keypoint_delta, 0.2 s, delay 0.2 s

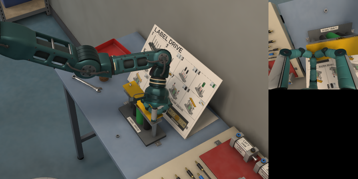R 86 1109 888, 0 100 0, 17 0 99, 9, tips 0 -13 135, 11 7 135, -11 6 135. Base. Camera 1263, 0 74 68, 100 -1 0

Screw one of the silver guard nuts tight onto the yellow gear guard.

R500486499499500494501500507t500496500i502501500m498501500 B500500500
